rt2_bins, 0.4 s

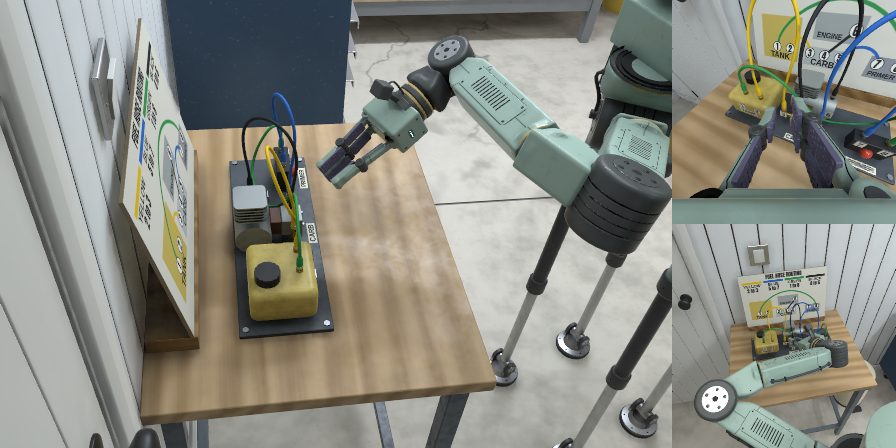R 698 -118 144, 85 11 -51, 11 -99 -4, 20. Base. Camera 1091 602 845, -34 -62 -70, -90 44 5

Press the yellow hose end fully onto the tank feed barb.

0 164 172 105 135 83 97 213 128 128 128
